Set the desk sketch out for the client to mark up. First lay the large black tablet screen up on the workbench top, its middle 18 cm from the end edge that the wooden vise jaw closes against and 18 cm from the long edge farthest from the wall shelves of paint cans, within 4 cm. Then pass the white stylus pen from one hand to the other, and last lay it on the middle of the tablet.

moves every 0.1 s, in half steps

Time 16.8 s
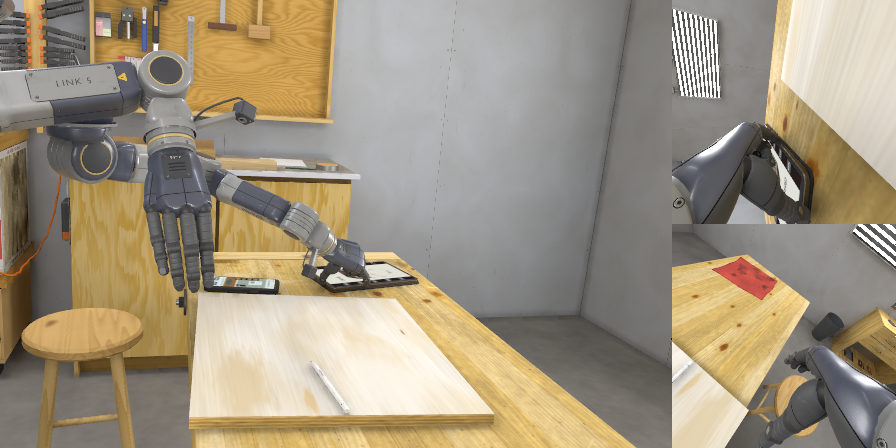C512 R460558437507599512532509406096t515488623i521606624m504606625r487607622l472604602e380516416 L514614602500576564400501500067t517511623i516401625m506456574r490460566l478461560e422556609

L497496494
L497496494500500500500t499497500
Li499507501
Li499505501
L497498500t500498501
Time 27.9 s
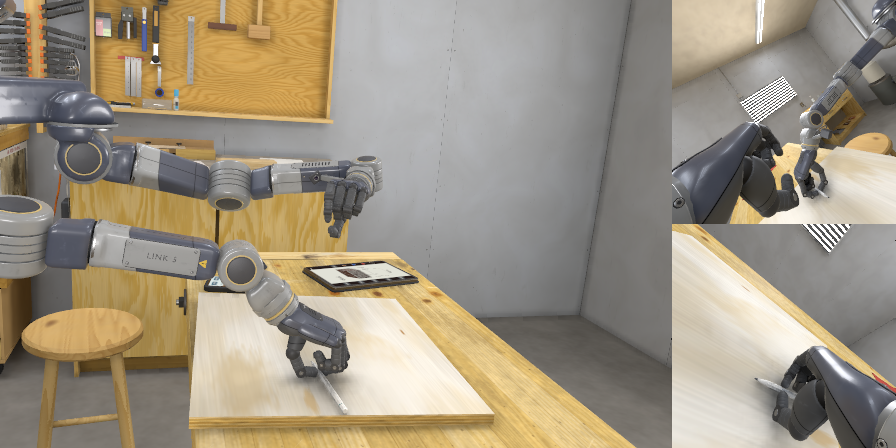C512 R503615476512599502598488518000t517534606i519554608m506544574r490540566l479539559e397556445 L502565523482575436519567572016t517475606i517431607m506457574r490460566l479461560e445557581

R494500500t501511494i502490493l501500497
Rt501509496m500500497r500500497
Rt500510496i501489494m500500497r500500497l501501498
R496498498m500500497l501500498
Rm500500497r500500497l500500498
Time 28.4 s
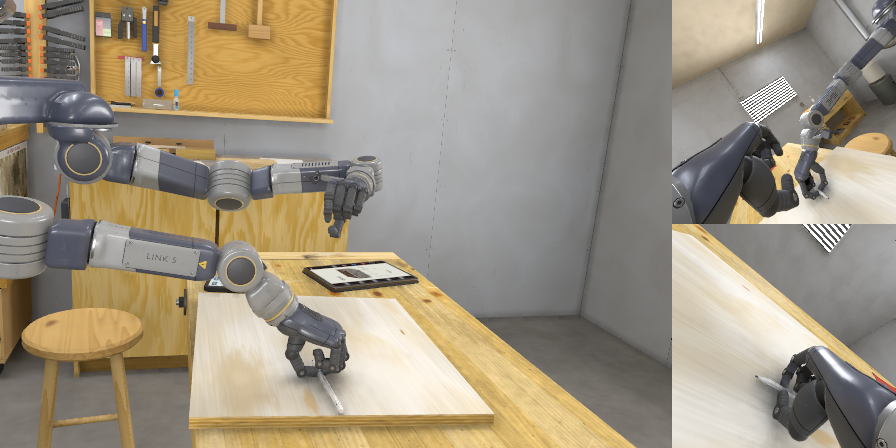C512 R502615476512599502598488518000t518535606i521553608m506544569r490540561l479540555e397556445 L502565523482575436519567572016t517475606i517431607m506457574r490460566l479461560e445557581

R494500500t501510495m500500497l500500498
hold
Rm500500497r500501497l500501498
hold
R496502498
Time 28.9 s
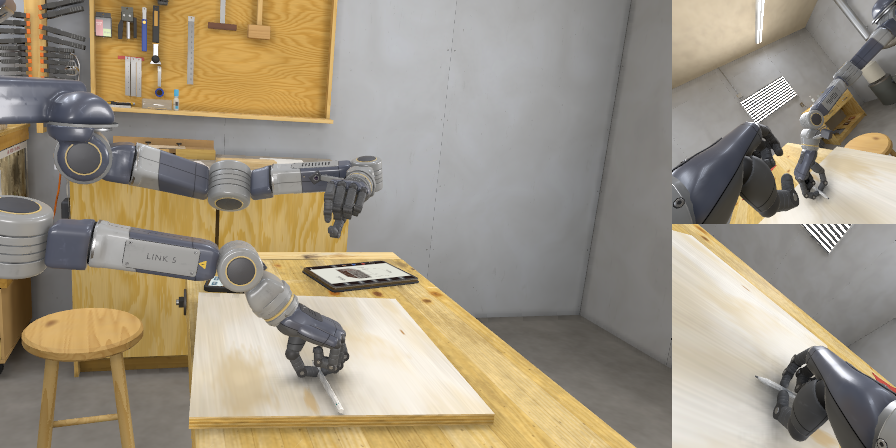C512 R502615476512599502598488518000t518535606i520553608m506544565r490540558l479541552e397556445 L502565523482575436519567572016t517475606i517431607m506457574r490460566l479461560e445557581

Rm500501498r500501499l500501499
hold
hold
R494490500r499501499 L496500498
R494478500 L496502496
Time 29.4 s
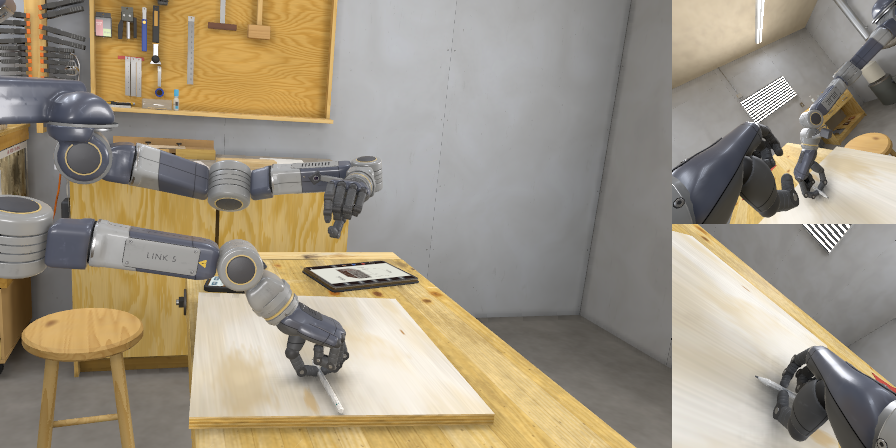C512 R502614476512599502598488518000t518535606i520553608m506545563r490542556l478541551e397556445 L502565522482575436519567572016t517475606i517431607m506457574r490460566l479461560e445557581

R496468498 L495502494
R494462500 L493500496
R488454511503492497500 L492500497
R480452522507484493500 L493502496
R475458532510476490500 L496504496
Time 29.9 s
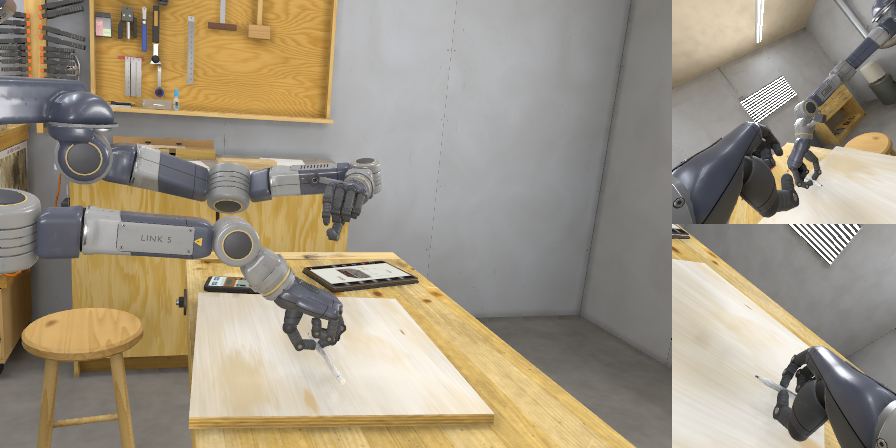C512 R500604480515599506595484525000t518535606i520553608m506545563r490542556l478542551e396552439 L501566521482575436519567572016t517475606i517431607m506457574r490460566l479461560e444559581

R472466537512470486500 L495502494
R471472542512468486500 L493502496
R469470543513468488500e488518478 L494502497
R469470543515468486500 L494502497
R469470540515470486500 L494502497
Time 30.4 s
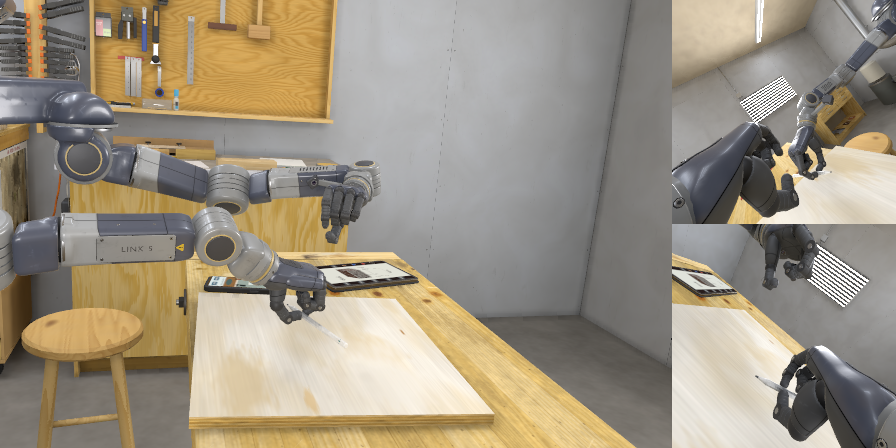C512 R493596492523594524581468549000t518535606i520553608m506545563r490542556l478542551e392557430 L500567521482575436519567572016t517475606i517431607m506457574r490460566l479461560e444560581

R469472540513470488500 L494502497
R471470542512468486500 L494502497
R472472543513468485500 L494502497
R472472543515468486500 L496502496
R471472542513468488500 L495502494
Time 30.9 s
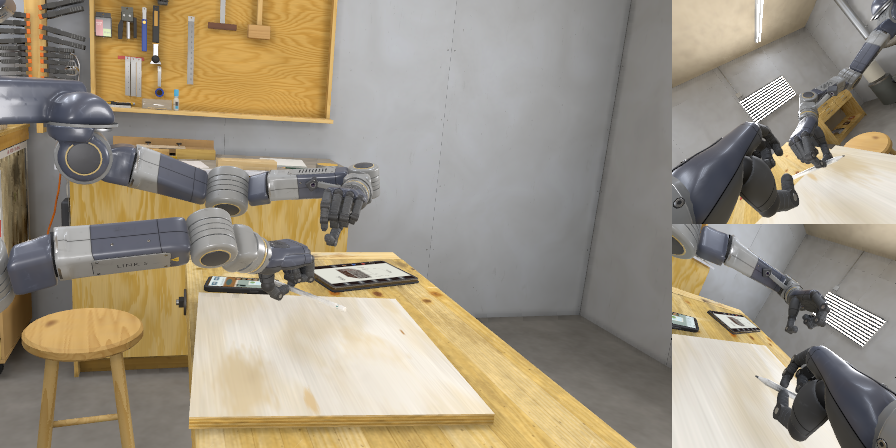C512 R487588505525587542559452565000t518535606i520553608m506545563r490542556l478542551e390566432 L500568520482575436519567572016t517475606i517431607m506457574r490460566l479461560e444561581

R471472542512468486500 L495502494
R473472542512468486500 L494502497
R473472542513468488500 L494502497
R472472540513470488500 L494502497499500499500
R473474539512472486500e513490531 L493502496
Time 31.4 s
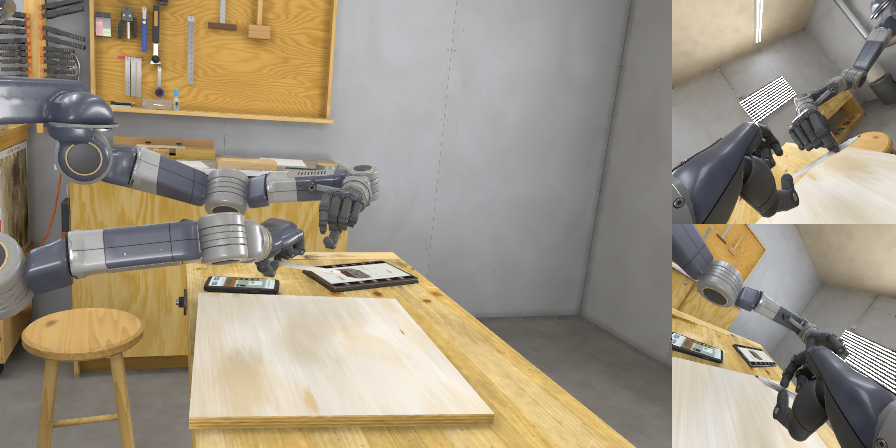C512 R480580517520578559532438572000t518535606i520553608m506545563r490542556l478542551e392569440 L500569519483574435519567572016t517475606i517431607m506457574r490460566l479461560e443562581

R478478532509476489500t502510495i501489492r500501500 L493500496
R482482525509480492500 L494500497
R488488514
R493494504501496499500 L497500497
hold
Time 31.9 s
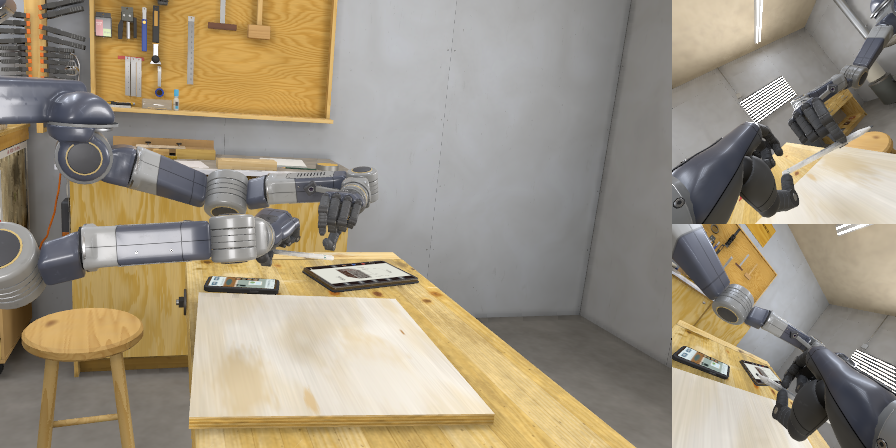C512 R477577522517574565519433572000t519535606i519553608m506545563r490543556l478542551e394566445 L499570518483574435519567572016t517475606i517431607m506457574r490460566l479461560e443562581

L496498498
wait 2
L496498501
hold
L496498501
hold
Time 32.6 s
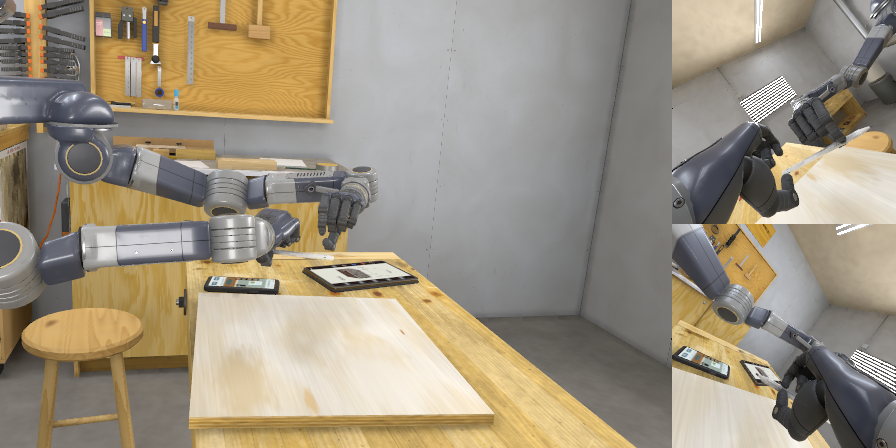C512 R477577522517574565519433572000t519535606i519553608m506545563r490543556l478542551e394566445 L499570519483574435519567572016t517475606i517431607m506457574r490460566l479461560e443562581

hold
hold
L485504487500506497500
L477512475499512493500
L475516474499510493500
L478518477
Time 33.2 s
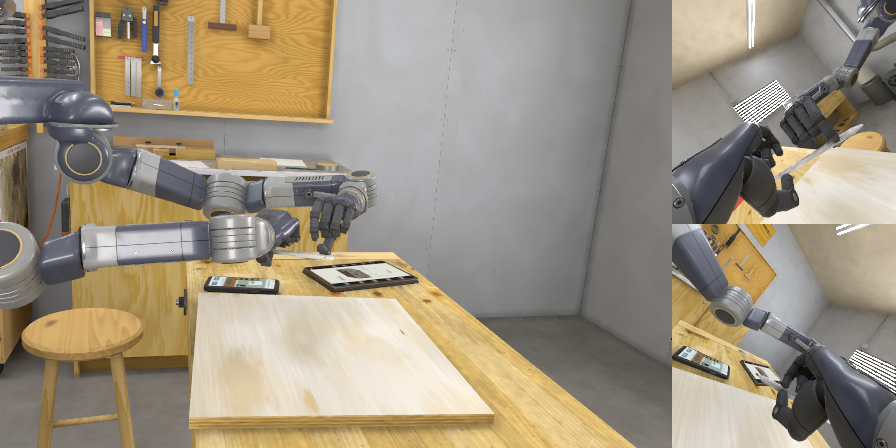C512 R477577522517574565519433572000t519535606i519553608m506545563r490543556l478542551e394566445 L497572516481574436525567570016t517475606i517431607m506457574r490460566l479461560e443565580

L481518482501502499500
L483518485
L489510491
hold
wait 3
Lt500495500i500505500
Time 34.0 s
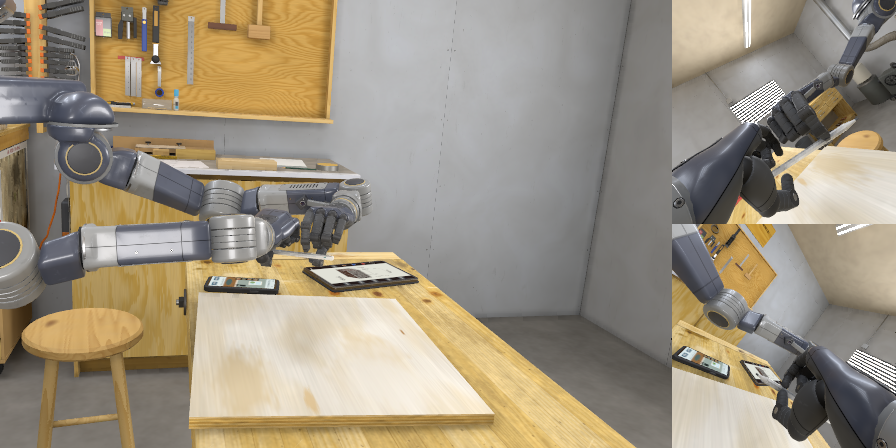C512 R477577522517574565519433572000t519535606i519553608m506545563r490543556l478542551e394566445 L493576512481575437527566570016t517475606i517431607m506457574r490460566l479461560e441568581

hold
hold
Li500505500
Lt500499500
Lt500498500i500505500
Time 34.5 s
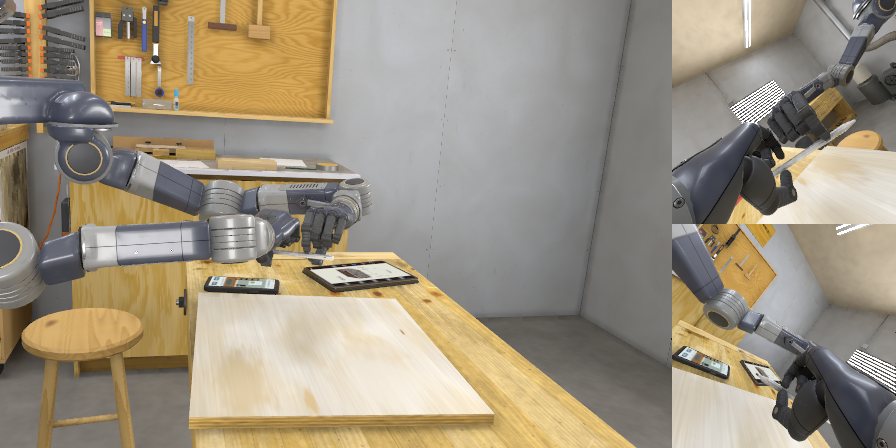C512 R477577522517574565519433572000t519535606i519553608m506545563r490543556l478542551e394566445 L493576512481575437527566570007t517470606i518438608m506457574r490460566l479461560e441568581

Lt500497500i500505500
Rt500510496 Lt500496500i500505500
Li501505500
Lt501497500i501505500
Lt501497500i501505500
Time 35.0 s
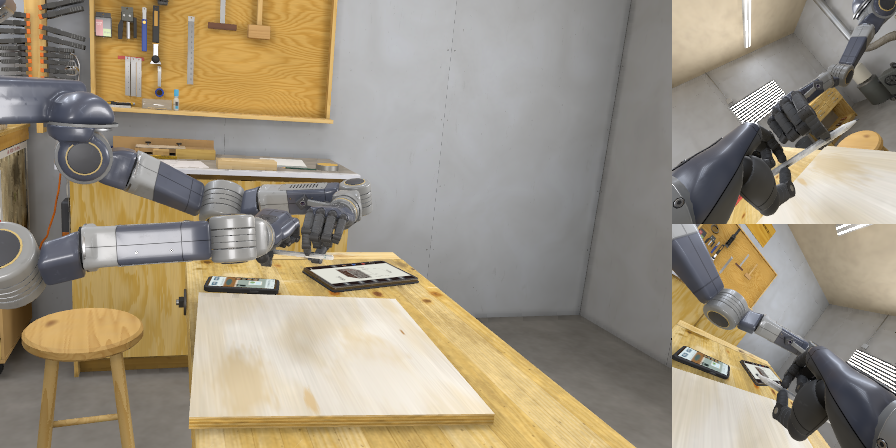C512 R477577522517574565519433572000t518535606i519553608m506545563r490543556l478542551e394566445 L493576512481575437527566570000t517466606i519445608m506457574r490460566l479461560e441568581

Lt500500499i500502499
Lt501496497i501505496m500500498r500500498l500500498
Lt501492495i502508494m500500497r500500497l501500497
Lt501490495i502508494m500500497
Lt501489495i501510494m500500497r500500497l501499497
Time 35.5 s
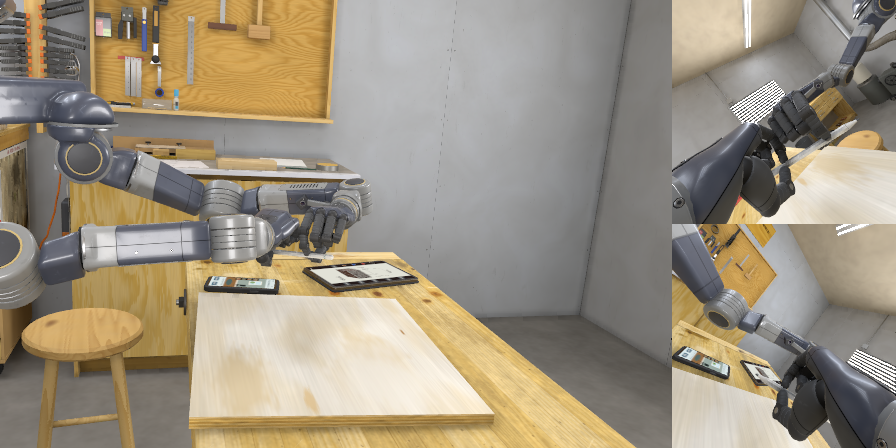C512 R477577522517574565519433572000t518535606i519553608m506545563r490543556l478542551e394566445 L494576512481575437526566570000t518465605i522447607m506457572r490460564l479461557e441568581

Lm500500497r500500497
Lm500500497l500500498
R496498498500500500500 L494500500499500499500m500500497r500500497l500500498
Lm500500497l500500498
L497498500
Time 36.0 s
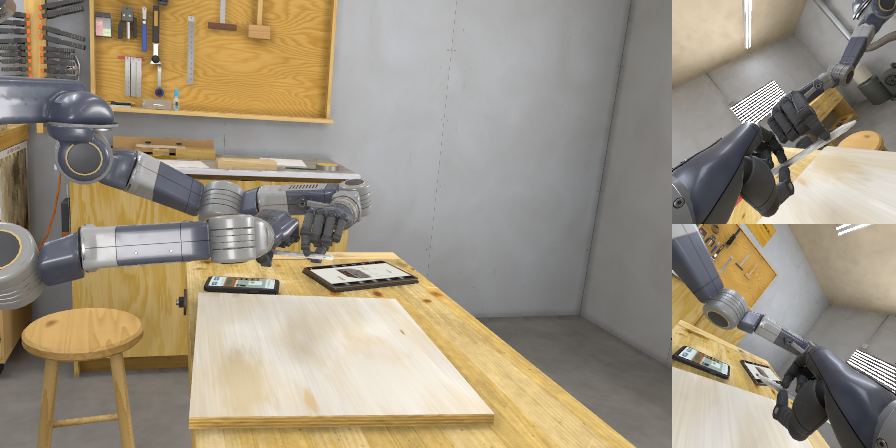C512 R477577522517574565519433572000t518535606i519553608m506545563r490543556l478542551e394567445 L493576512481575436527566570000t517464606i519446608m506456567r490460559l479460554e441569581

Lm500500497r500499498l500499498e504492499
hold
hold
Lm500499498r500499499l500499499
Rt500505498i501494496
Rt501500500i500499500
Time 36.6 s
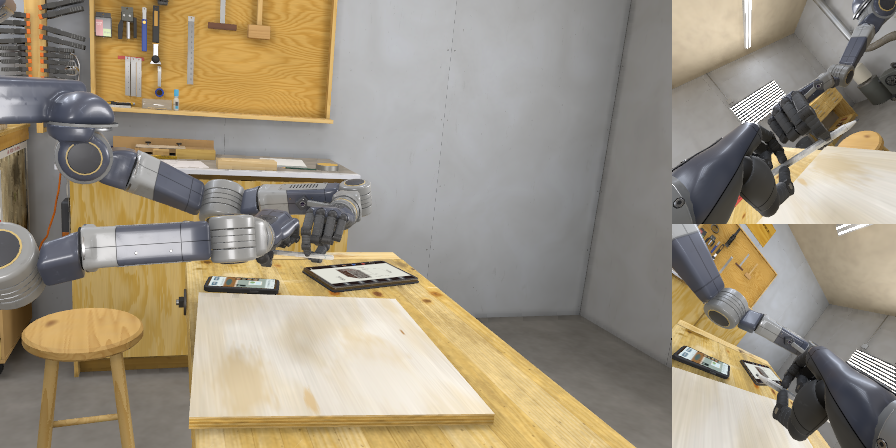C512 R477577522517574565519433572000t518535606i519553608m506545563r490543556l478542551e394566445 L493576512481575436527566570000t517464606i519446608m506456563r490459557l478458551e441568581

Rt500498500i500501500 Lm500499500r499499499
Rt500497501i500503500
Rt500496500i500504500
Rt499493500i498511500m500499503r500499502l500499501
Rt499492500i498511499m500499506r500499504l500499504
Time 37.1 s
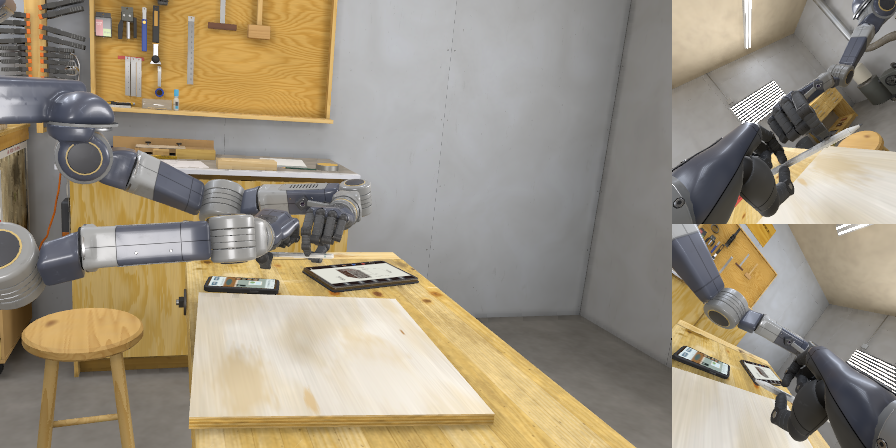C512 R477577522517574565519433572006t518530607i518558609m506544563r490542557l478541551e394566445 L493576512481575436527566570000t517464606i519446608m506455563r490458556l478458551e441568581

Ri499508499l500499503
Rt500499500m500500506r500499506l501499505
Rt500503500m500500506r500499505l501499504
R493490493r500499505l501499504
R488476481r500500502
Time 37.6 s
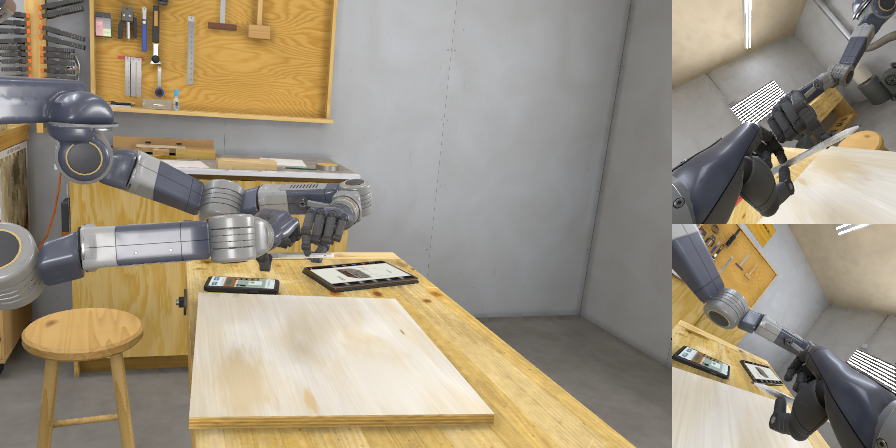C512 R477577521517574565519433572013t517527607i517566608m506543573r490540564l479539558e394566444 L493576512481575436527566570000t517464606i519446608m506455563r490458556l478458551e441568581

R481464471m500500501r500500502
R474456470r500500501l500500501
R465454469500504500500 L507498504501496501500
R457456466499512501500 L527502513503490503500
R453468465497522503500e461514424 L530504529504482504500
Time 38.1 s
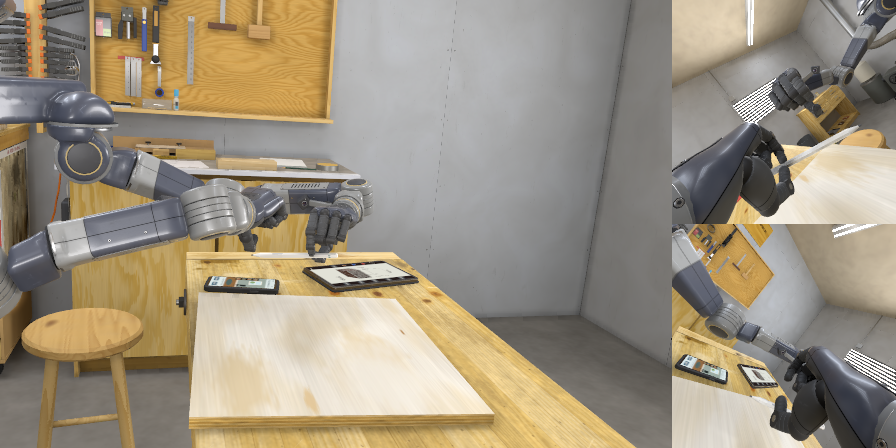C512 R470566513520575563523434571012t517528607i517566608m506543574r490540566l478539560e389568432 L496577513483575436523566571000t517464606i519446608m506455563r490458556l478458551e442567580

R456488468497532503500 L518508549507472507500
R457500469497536503500 L508510564508466509500e460516554
R457502472497536503500 L507510568505466509500e456516553
R458502473497536503500 L507510568507466510500e458512548
R460502472497538503500 L507512565508464509500
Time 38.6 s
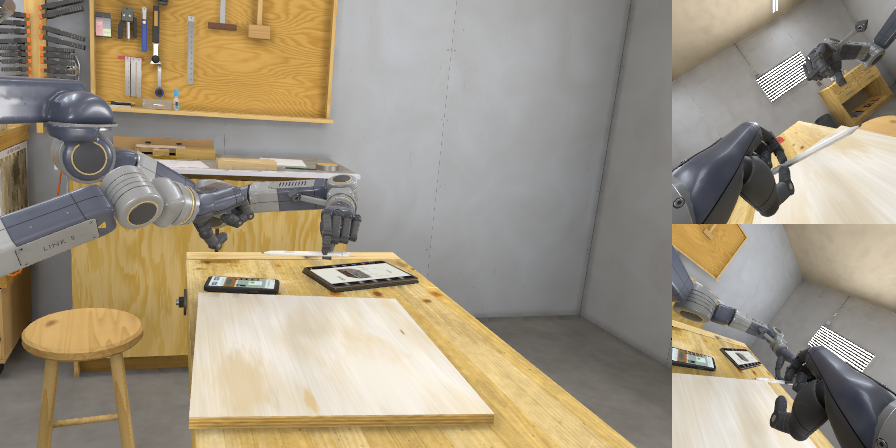C512 R460565504537578551547437562012t517528607i517566608m506543574r490540566l478539560e376568411 L501580530495578438495562578000t517464606i519446608m506455563r490458556l478458551e432571593

R458504471498536504500 L505510564508464509500
R457504472498536504500e470502474 L505512564507466510500
R460504475497536503500 L507510565507466510500
R464502474497536503500 L508510567508466509500e461500531
R470502474497534503500 L507510565508466509500e462498530
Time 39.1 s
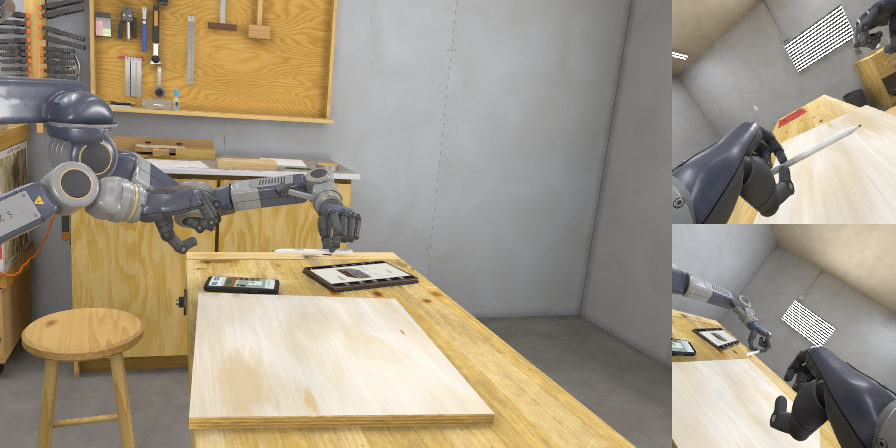C512 R450567496549580534567440544012t517528607i517566608m506543574r490540566l478539560e368571405 L505584548508582444464555576000t517464606i519446608m506455563r490458556l478458551e420573603

R475502477497528503500 L508510564508466509500e464498526
R481502485499520501500 L508510564507466510500t502491496i502511493r500499499e467498523
R490500493 L508510564507466510500e468496522
L507510565508466509500e468494522
L508510564508466509500
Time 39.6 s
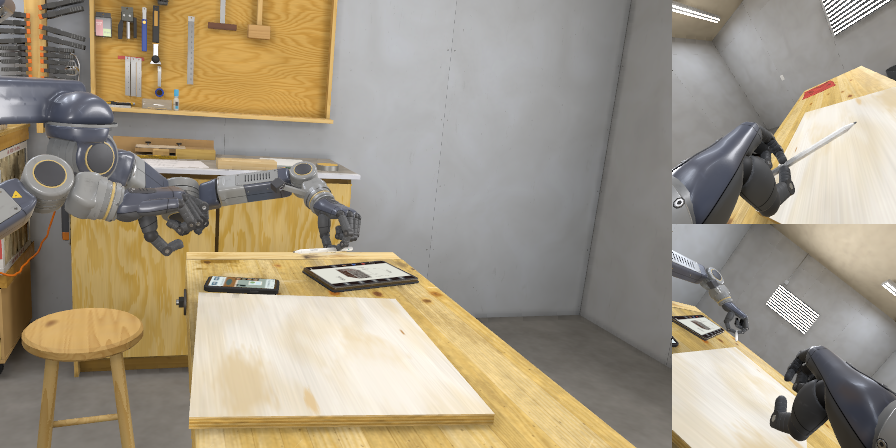C512 R446567492553581526573441534012t517528607i517566608m506543574r490540566l478539560e367576407 L508587567516587454436545563000t518464606i519447608m506455563r490457556l478458551e410573610

L507510562508466509500
L508510564508466509500
L508510564508464509500
L508510564508464509500e481478518
L508508564508466509500
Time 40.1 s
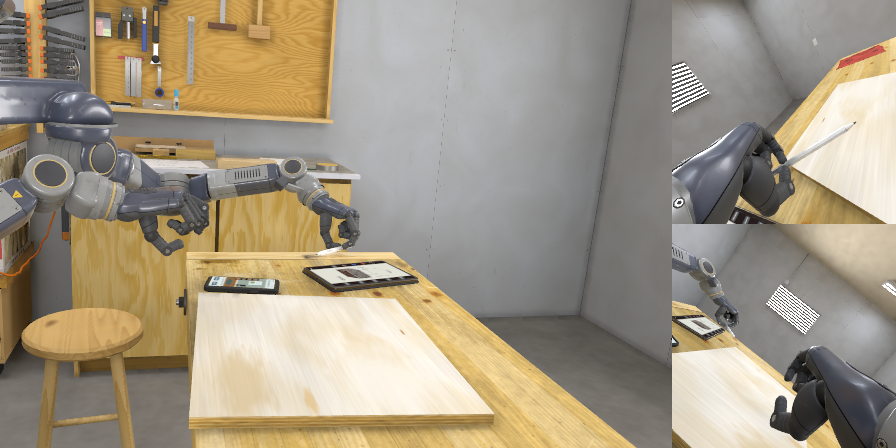C512 R446567492553581526573441534012t517528607i517566608m506543574r490540566l478539560e367576407 L511591585521592467415534541000t518464606i519447608m506455563r490457556l478458551e404570615

L508510564507466510500
L508510564507466510500
L509510565510466510500
L508510564510466510500e498470510
L510510563508466509500e503468509
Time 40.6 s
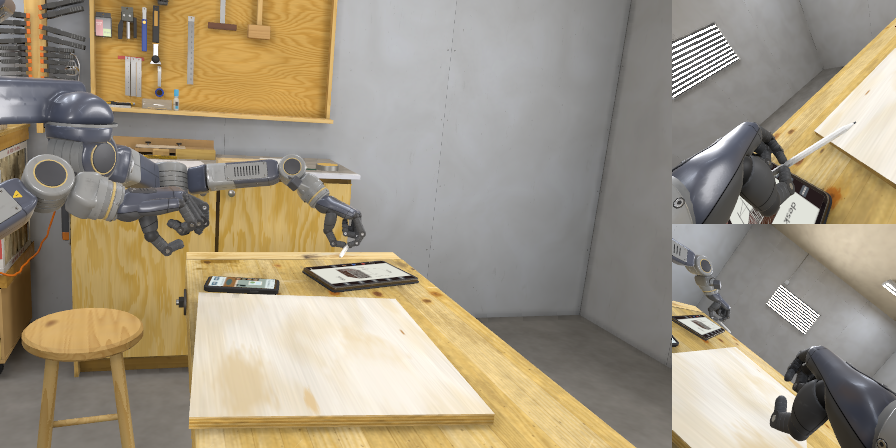C512 R446567492553581526573441534012t517528607i517566608m506543574r490540566l478539560e367576407 L514594603521596481404523513000t518464606i519447608m506455563r490457556l478458551e402563618

L508510564508464509500
L510510563508464509500
L510508563508466509500
L510510563507466510500
L510512560508468509500e526474495
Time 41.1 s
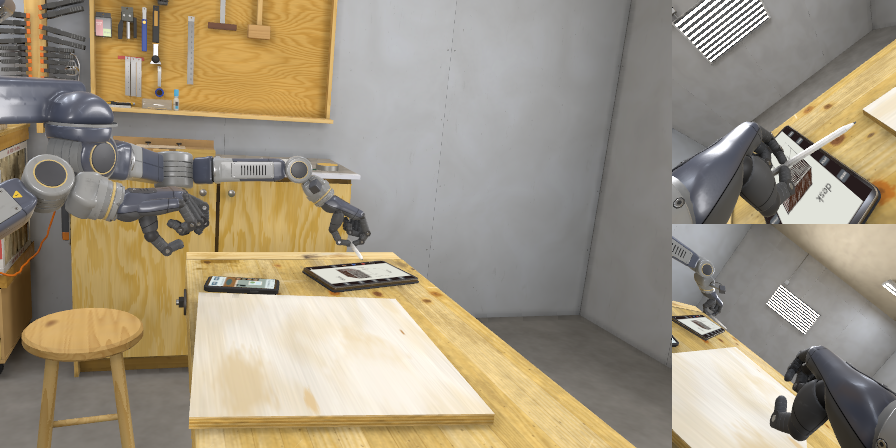C512 R446567492553581526573441534012t517528607i517566608m506543574r490540566l478539560e367576407 L517598622516598493403515482000t518464606i519447608m506455563r490457556l478458551e405556618

L510518551507472507500e526480492
L509526544505476506500
L505538537505478506500
L503546533505480506500
L505550528504482504500
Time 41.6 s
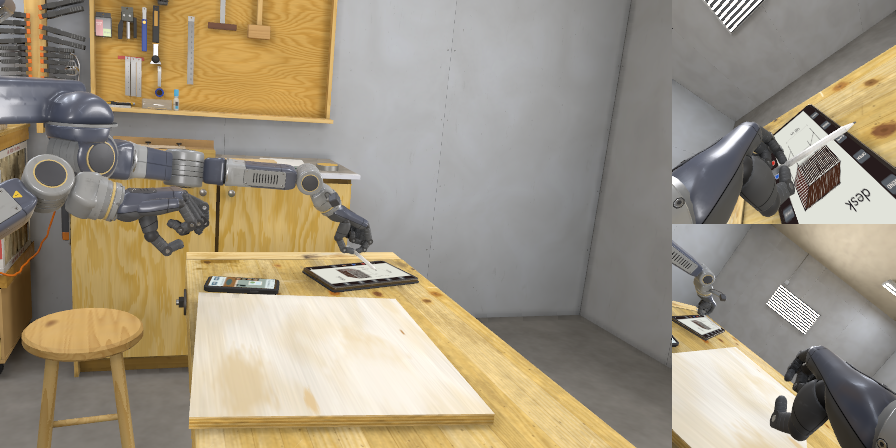C512 R446567492553581526573441534012t517528607i517566608m506543574r490540566l478539560e367576407 L520607634510599502408510461000t518464606i519447608m506455563r490457556l478458551e412555615

L504538521503486503500
L500516508
L499500501503498500500
L496496498
hold
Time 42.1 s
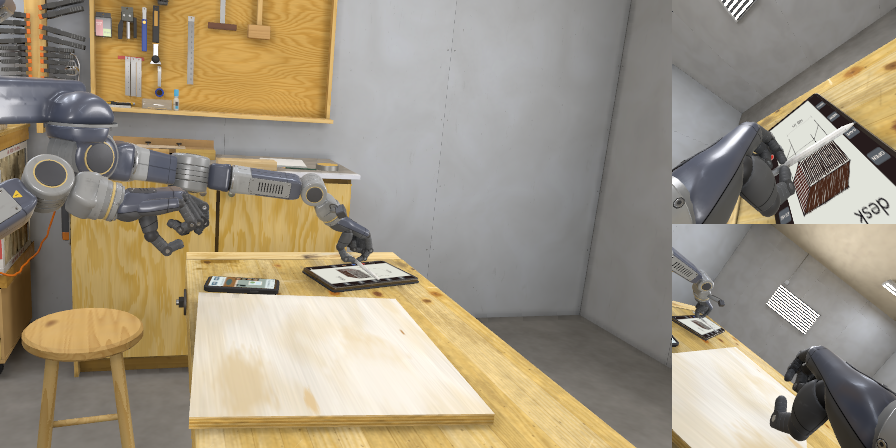C512 R446567492553581526573441534012t517528607i517566608m506543574r490540566l478539560e367576407 L521613637508600504411509455000t518464606i519447608m506455563r490457556l478458551e415557613

hold
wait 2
L500496497
hold
R499500499
hold
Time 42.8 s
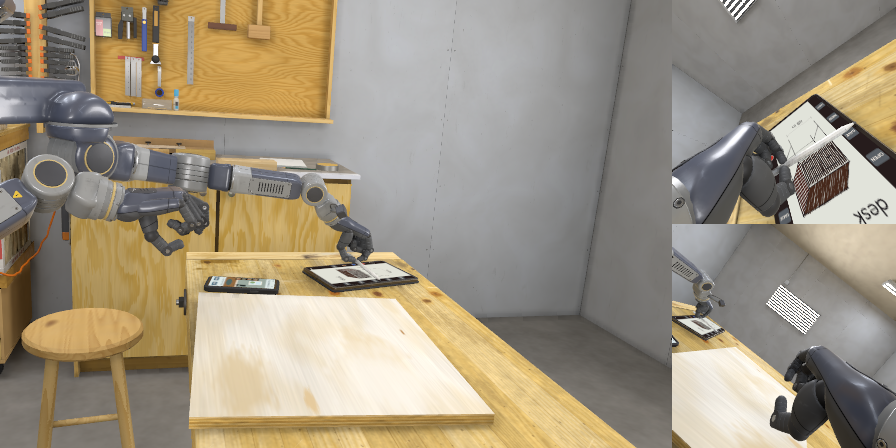C512 R446567492553581526573441534012t517528607i517566608m506543574r490540566l478539560e367576407 L521612637508600504411509455000t518464606i519447608m506455563r490457556l478458551e415557613

R497498500
L497500500
L494510500
L494520500
L496518501
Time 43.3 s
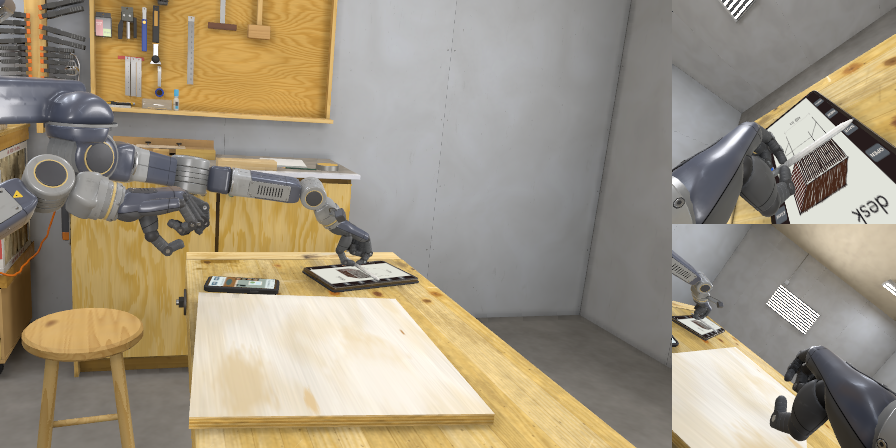C512 R446567492553581526573441534012t517528607i517566608m506543574r490540566l478539560e367576407 L521616637508600504411509455000t518464606i519447608m506455563r490457556l478458551e415558613

L497512500
L497506497
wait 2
Lt501493497i502509494
Lt500498499i500503498
Lt500501500i500499500
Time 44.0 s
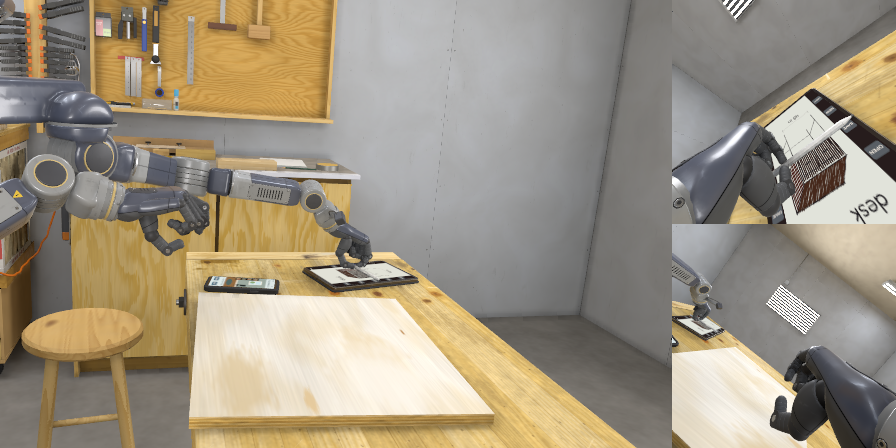C512 R446567492553581526573441534012t517528607i517566608m506543574r490540566l478539560e367576407 L520617637508600504411509455000t518464606i519447608m506455563r490457556l478458551e415559613

Lt500502500i500498500
Lt500504501i499496500
L497498500t500505501i499496500
L497498500t499513501i498485500m500501505r500502504l501502502
Lt497522503i497479500m500502507r500501504l501503503
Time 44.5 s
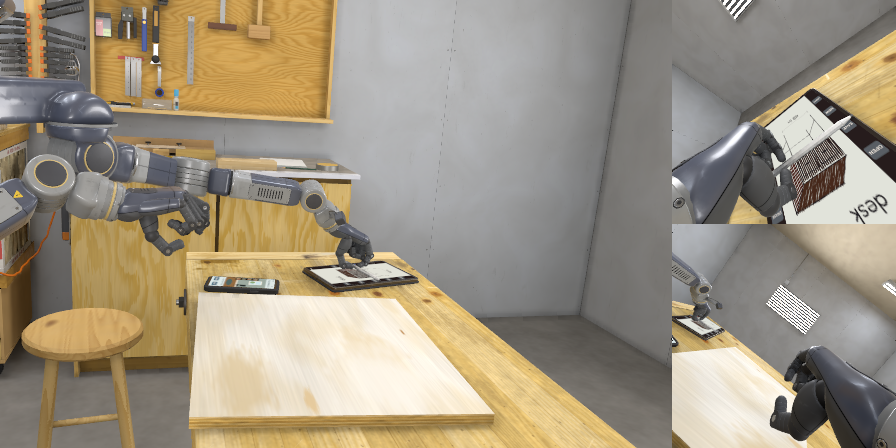C512 R446567492553581526573441534012t517528607i517566608m506543574r490540566l478539560e367576407 L521617637508600504411509455008t518470606i518439608m506455564r490458556l478459551e415559613

Lt498528510i497478506m500502507r500502507l500502506
Lt498525510i498486506m500500506l500501504
Lt497521508m500500504r500500504
Lt499519505m500500503r500500502l501500502
Lt499518503r500500502
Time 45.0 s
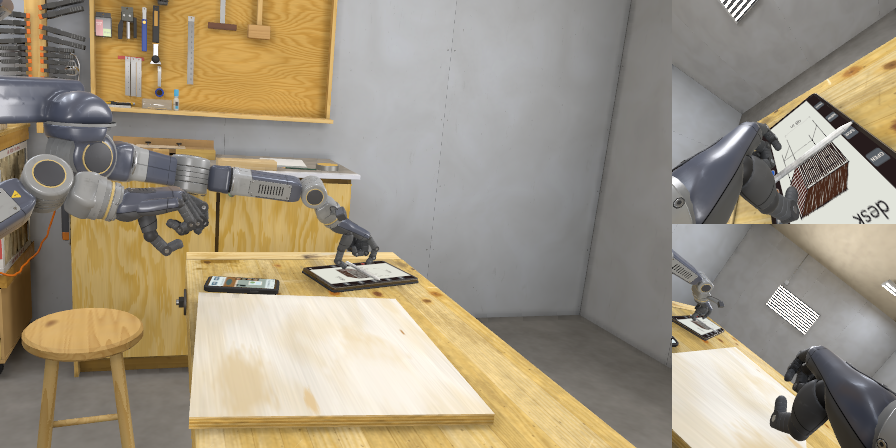C512 R446567492553581526573441534012t517528607i517566608m506543574r490540566l478539560e367576407 L521614637509600504411510456038t513490615i515417614m506457573r490459564l478461557e416558612

Lt499515501r500500502l501500502
Lr500500502
L491524503500500500500t499511500l500500501
Lt501509500
L493516504t501506500e493498504
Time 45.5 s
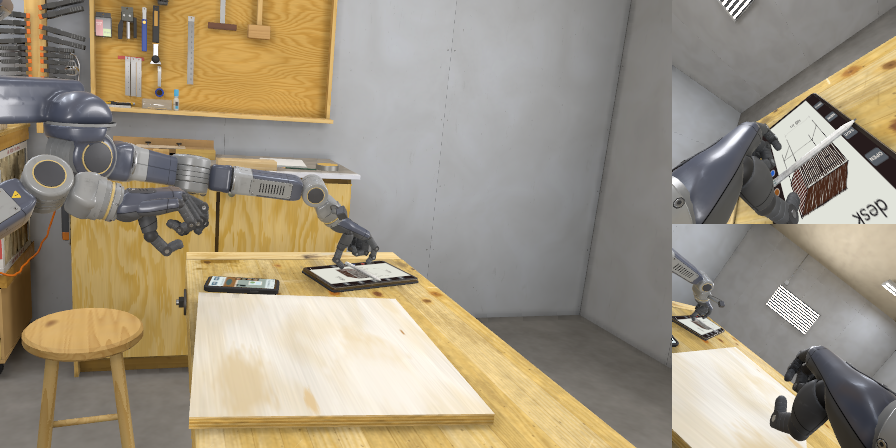C512 R446567492553581526573441534012t517528607i517566608m506543574r490540566l478539560e367576407 L521614637507600504411508456044t513496615i515417614m506457574r490459566l479461559e416558612

L494506503t502504501e493498504
L494494503t501501501e491498505
L493480501t500498500
L489460497503500494500t500497499
L481442488503500492500t500494498
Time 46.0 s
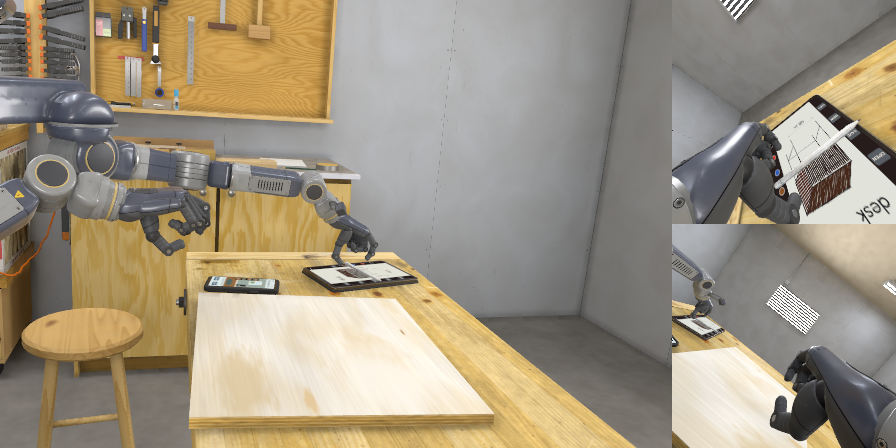C512 R447567493553581526573441534012t517528607i517566608m506543574r490540566l478539560e367576407 L520610637508600504411509455043t514495615i515417614m506457574r490459566l479461559e414555614

L462434478508500485500t501494498
L447434470510500479500
L443438466509500478500e416484530
L446442463509502478500e426514518
L460450461510504482500e452604487
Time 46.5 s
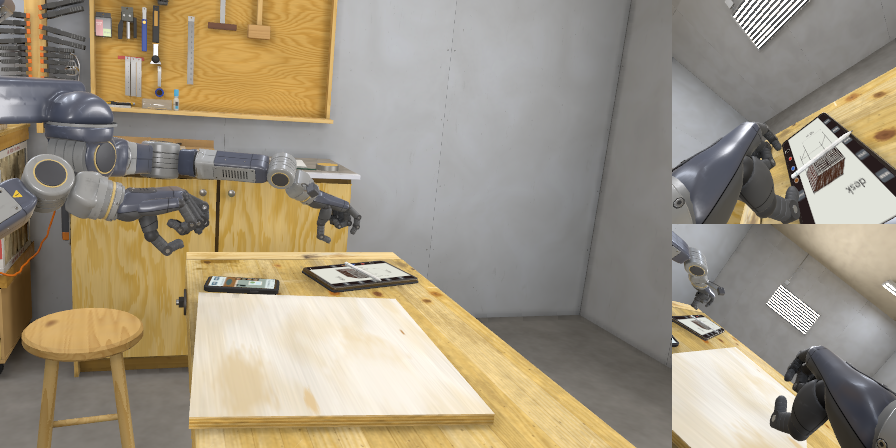C512 R446567492553581526573441534012t517528607i517566608m506543574r490540566l478539560e367576407 L508593630526596513414529457037t515489613i515417614m506457574r490459566l479461559e393553622

L468460475507500487500e483658456
L468474492505498490500e491620456
L471478492505500490500e491572467
L471472486505500490500e494558467
L467466479506500489500e495562460
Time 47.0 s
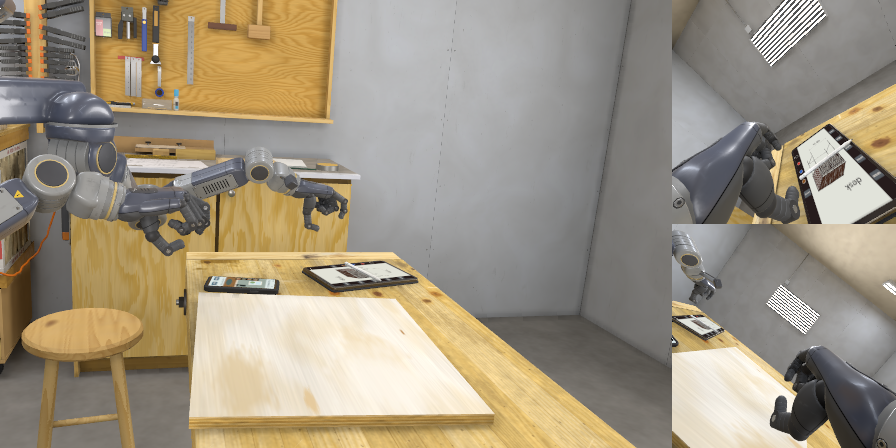C512 R446567493553581526573441534012t517528607i517566608m506543574r490540566l478539560e367575407 L501584625537591518418541459037t515489613i515417614m506457574r490459566l479461559e389581613

L467466479506500489500e495554463
L481480488504500493500e499530479
hold
hold
hold
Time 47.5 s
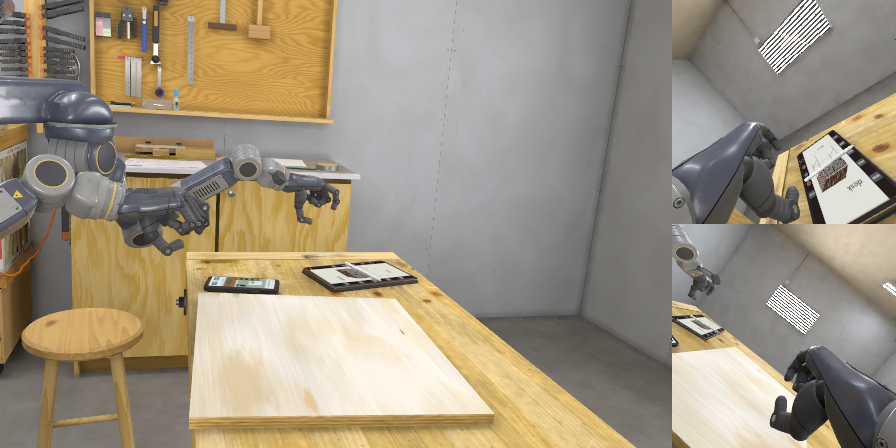C512 R446567492553581526573441534012t517528607i517566608m506543574r490540566l478539560e367576407 L497579623542588521421547461037t515489613i515417614m506457574r490459566l479461559e388589608

hold
L496498498
hold
R497500500
hold
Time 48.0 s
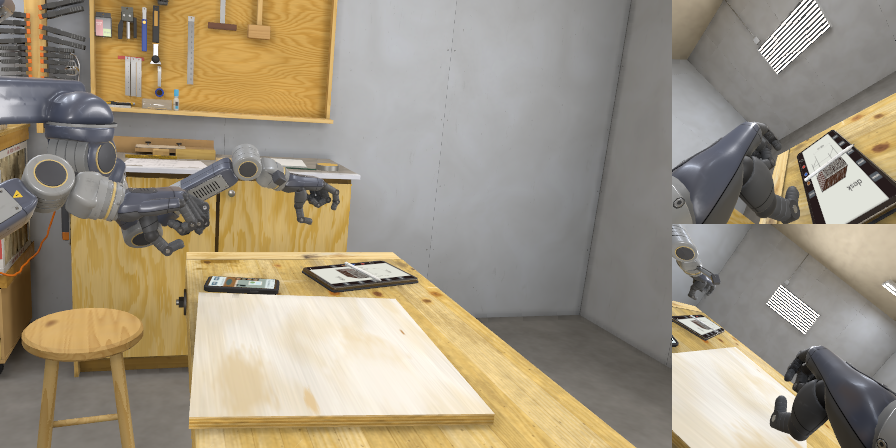C512 R446567492553581526573441534012t517528607i517566608m506543574r490540566l478539560e367576407 L497579623542588521421547461037t515489613i515417614m506457574r490459566l479461559e388589608

hold
hold
hold
hold
hold
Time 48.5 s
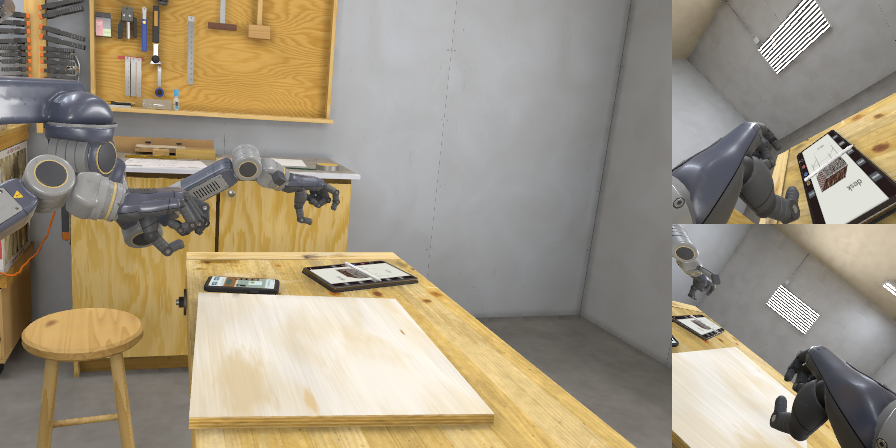C512 R446567493553581526573441534012t517528607i517566608m506543574r490540566l478539560e367576407 L497579623542588521421547461037t515489613i515417614m506457574r490459566l479461559e388589608

done
